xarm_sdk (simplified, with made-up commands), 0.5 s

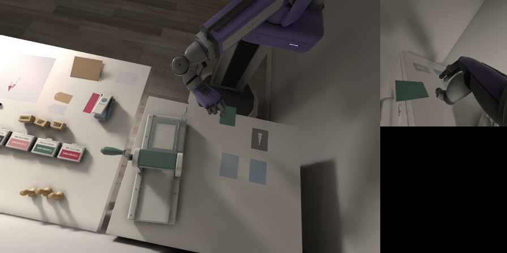R 466 -139 81, 23 50 -83, 53 65 54, 25, tips 15 28 121, 23 68 123, 6 69 123, -9 31 78, -18 32 70. Camera 809 -244 741, -36 1 -93, -19 98 8
arm.set_servo_cartesian([465.9, -139.0, 81.5, 146.8, -6.7, 145.2])
arm.set_gripper_position(232)
arm.move_thumb(15.2, 28.3, 121.3)
arm.move_index(23.4, 68.2, 122.7)
arm.move_middle(6.4, 69.3, 123.0)
arm.move_ring(-8.5, 30.8, 77.9)
arm.move_little(-18.2, 32.2, 69.8)

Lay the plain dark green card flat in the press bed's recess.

arm.set_servo_cartesian([391.7, -126.8, 36.8, 133.7, -0.3, 153.8])
arm.set_gripper_position(240)
arm.move_thumb(15.2, 26.8, 122.2)
arm.move_index(23.3, 68.2, 122.5)
arm.move_middle(6.4, 68.9, 122.9)
arm.move_ring(-8.6, 30.4, 77.4)
arm.move_little(-18.0, 32.4, 70.8)
